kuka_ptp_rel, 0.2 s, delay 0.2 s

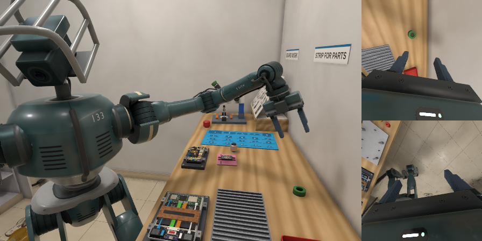R joints -2 126 28 106 -48 100 -150, 337 -343 332, 0 0 -100, 0 -100 0, 110. L joints 122 92 -95 92 -100 94 -71, 407 593 235, 37 17 -91, 85 33 41, 66. Torso joints 263. Base. Camera 716 -81 484, -78 56 -29, 59 80 -5

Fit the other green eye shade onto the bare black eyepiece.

L: PTP_REL {A1 -5.61, A2 -3.91, A3 -2.83, A4 -7.53, A5 3.56, A6 -2.83, A7 -4.02}
